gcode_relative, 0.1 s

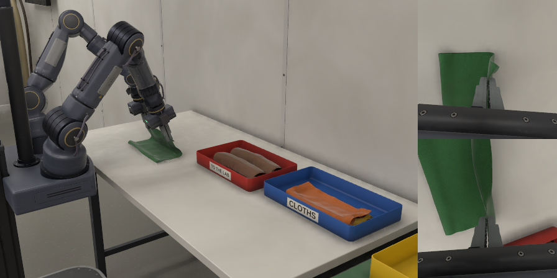R 492 -83 877, 33 -1 -94, 94 -4 33, 3. L 501 106 878, 23 0 -97, 97 -4 23, 3. Base. Camera -367 -1709 1504, 51 79 -33, 84 -55 -2

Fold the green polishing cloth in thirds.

T1 G91 G1 X-5.8 Y0.1 Z-3.0 A-0.5 B-1.1 C-0.2 S4.8
T2 G91 G1 X-4.9 Y-0.6 Z-4.4 A-0.2 B-0.6 C-0.3 S3.2
